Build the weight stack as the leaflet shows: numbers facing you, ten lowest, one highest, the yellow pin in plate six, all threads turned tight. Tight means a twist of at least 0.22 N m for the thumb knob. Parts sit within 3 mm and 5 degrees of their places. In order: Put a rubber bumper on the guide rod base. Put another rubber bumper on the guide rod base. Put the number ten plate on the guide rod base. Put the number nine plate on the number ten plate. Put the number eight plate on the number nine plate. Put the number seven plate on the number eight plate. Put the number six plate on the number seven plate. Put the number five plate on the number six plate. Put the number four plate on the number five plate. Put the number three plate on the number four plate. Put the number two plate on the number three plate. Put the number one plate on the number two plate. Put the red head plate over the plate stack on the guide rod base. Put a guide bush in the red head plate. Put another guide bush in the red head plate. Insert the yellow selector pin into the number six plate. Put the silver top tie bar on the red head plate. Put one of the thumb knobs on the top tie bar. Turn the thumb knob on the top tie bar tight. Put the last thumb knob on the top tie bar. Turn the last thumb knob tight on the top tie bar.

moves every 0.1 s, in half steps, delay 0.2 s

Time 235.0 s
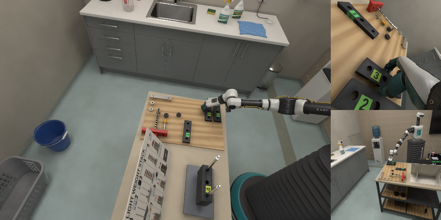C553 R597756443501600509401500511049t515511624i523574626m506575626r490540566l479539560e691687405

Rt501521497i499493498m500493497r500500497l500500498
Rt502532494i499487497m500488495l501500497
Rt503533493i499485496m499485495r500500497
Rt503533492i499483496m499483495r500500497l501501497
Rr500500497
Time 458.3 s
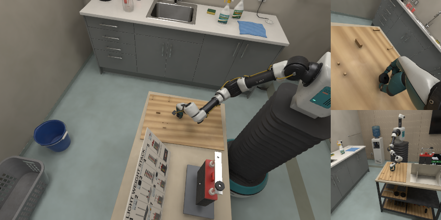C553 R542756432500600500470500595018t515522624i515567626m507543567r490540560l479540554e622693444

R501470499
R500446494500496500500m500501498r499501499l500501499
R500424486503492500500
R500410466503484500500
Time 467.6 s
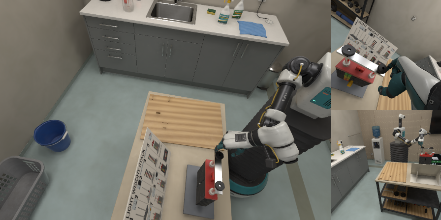C553 R576670323500600500403500523035t514514624i514585626m507544574r490540565l478539559e642676359

R475498442500484500500i504494500
R453504468501486499500i502503500
R451502511500488500500i501505500
R467498546500490500500i499505500
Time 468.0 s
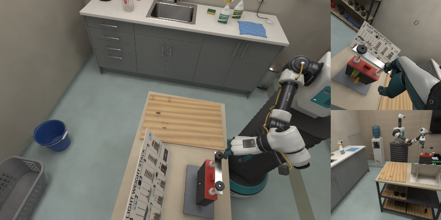C553 R580669315500600500401500516029t514514624i516573625m507544574r490540566l479539559e644672356

R499494564499490501500i499506501
R526494565500492500500t501500500i498503500
R549494536500490500500i498496500
R554494496500490500500i498493500
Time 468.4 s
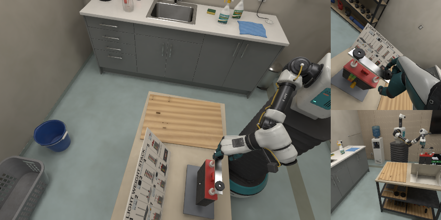C553 R572670320500600500400500508035t514514624i518585625m507544574r490540566l479539559e639675360

R538498459500490500500i498493500
R515500439501490499500i500491500
R484500439500486500500i502495500
R457504464500486500500
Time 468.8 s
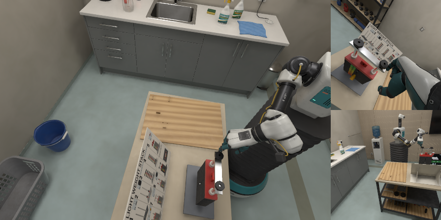C553 R580670324500600500400500503033t515514624i513581625m507544574r490540566l479539559e644679360

R451502505500488500500i501504500
R461498540499490499500i500508501
R487494562500490500500i499508501
R511494572501492501500i497508500
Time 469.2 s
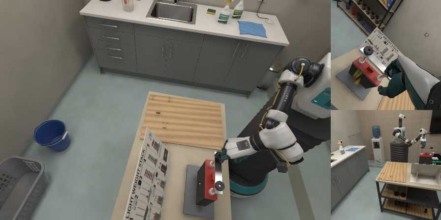C553 R575670315500600501400500494029t515514624i516572625m507544574r490540566l479539559e641675359

R539496549500492500500i496496499
R552496509500492500500i498492500
R545496465501490499500i499494500
R522500443501490499500
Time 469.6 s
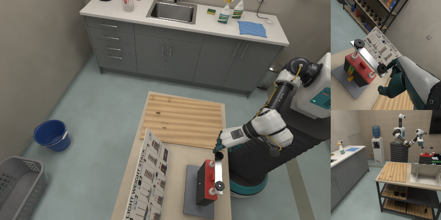C553 R575670327500600500401500487035t515514624i515584625m507544574r490540566l479539559e639681365

R492502439499488499500i502498500
R464504459500488500500i501504501
R449502498500488500500i501506501
R454498533500490500500i500507500
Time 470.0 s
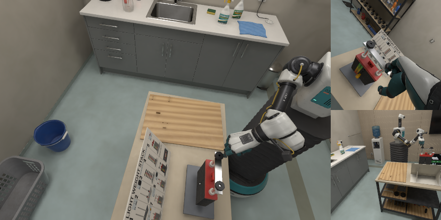C553 R581670319500600500402500480029t515514624i514573625m507544574r490540566l479539559e643679361

R477494558499492501500i499507500
R501494571500492500500i498505500
R532494551500490500500i498496500
R548494516500490500500i498492500
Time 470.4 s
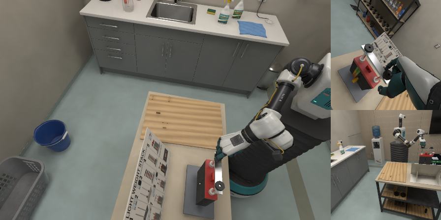C553 R572671321500600500404500472035t515514624i517586625m507544574r490540566l479539559e636680365

R548496474500490500500i499493500
R533498449501490499500i501491500
R506500436500486500500i502495500
R474502449500488500500
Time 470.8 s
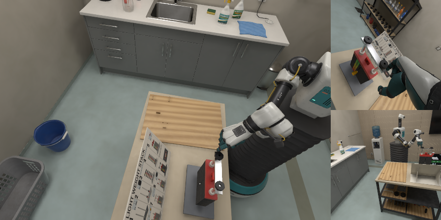C553 R578670328500600500405500467033t515514624i513581625m507544574r490540566l479539559e639683367

R452502486500488500500i501504500
R448498525500490500500i500505500
R468494553500490500500i499507500
R490494571500492500500i498506501
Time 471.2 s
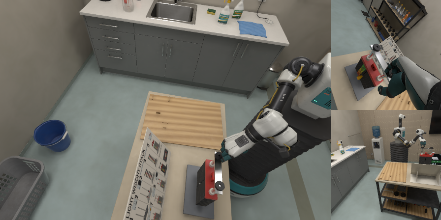C553 R576671318500600500409500459029t515514624i516574625m507544574r490540566l479539559e637680365

R521496556500492500500i498496500
R544496526500492500500i498491500
R554496482500490500500i499492500
R543496453500488500500i501492500
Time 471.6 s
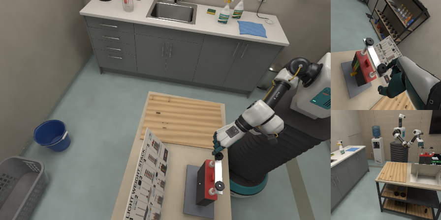C553 R572671329500600500412500453035t515514624i515586626m507544574r490540566l479539559e631684373

R515498439500488500500i502496500
R481500451501488499500i501503500
R455502484501490499500i500505501
R445498513500490500500
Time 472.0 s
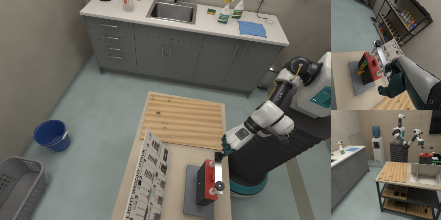C553 R580670323500600500415499447029t515514624i515573625m507544574r490540566l479539559e637683368

R458496523i499506500
R473496522i498503500
Ri498499499
hold
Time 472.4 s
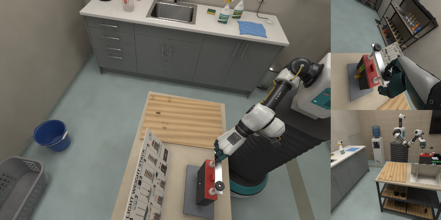C553 R571671321500600501419501441033t515514624i516581626m507544574r490540566l479539559e629681371

Ri500499500
Ri501498500
hold
Ri501497500
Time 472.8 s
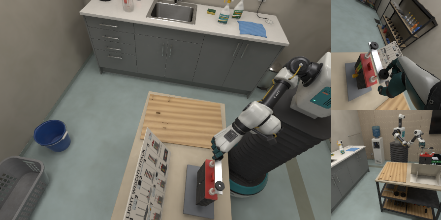C553 R570671323500600500419500441033t515514624i514581625m507544574r490540566l479539559e628681372

R503496503
R506496506
R507496510i500497500
R507496513
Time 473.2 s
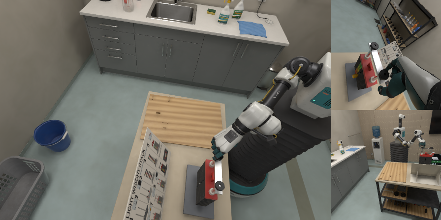C553 R569671323500600500419500441033t515514624i515580625m507544574r490540566l479539559e628681372

R509496514i500495500
R510498515i500493500
R510498515
R509498514i501490500
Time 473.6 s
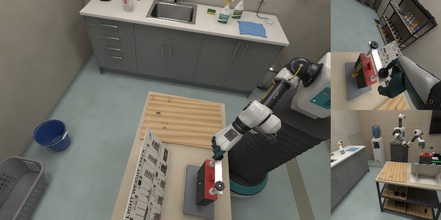C553 R570671324500600500419500441035t515514624i515584625m507544574r490540566l479539559e628682373

R510496513i501488500
R511496511i502487499
R513498510i502487499
R517498508i503487499
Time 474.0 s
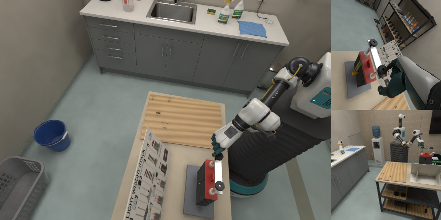C553 R570671327500600500419500442035t515514624i514584626m507544574r490540566l479539559e628683375

R518496507
R520496503
R520496497
R520498494i502498500
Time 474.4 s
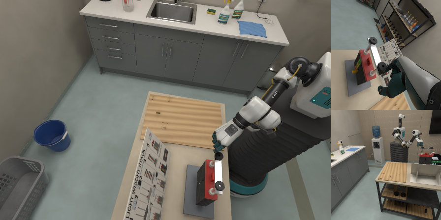C553 R572671330500600500418500442031t515514624i514576625m507544574r490540566l479539559e628684376

R517498494i502501500
R515498493i501504501
R515500490i501506501
R515500487i501508501
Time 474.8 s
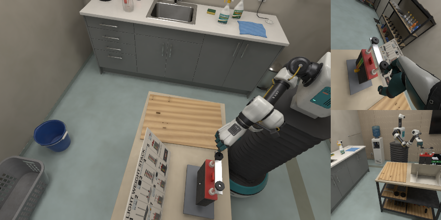C553 R575670330500600500418500442027t515514624i516570624m507544574r490540566l479539559e630685375

R514500486i501509501
R514500483i501511501
R511502480i501512501
R510502479i501513501
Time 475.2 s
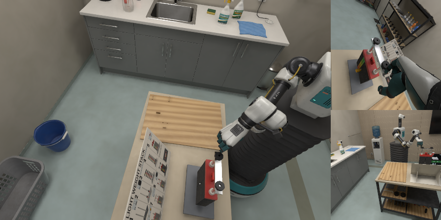C553 R577670329500600500418500442028t515514624i515571625m507544574r490540566l479539559e632685373

R505502480i501515501
R503502480i501516501
R500502480i501517500
R497502483i500518500
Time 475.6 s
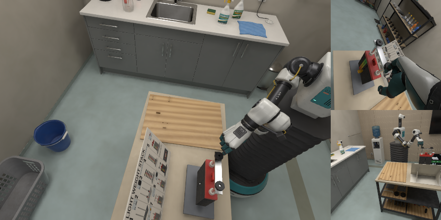C553 R579670327500600500419500442029t515514624i516572625m507544574r490540566l479539559e634685371

R493502485i499518499
R493502485i499519499
R490502485i498519499
R487500490i498515499
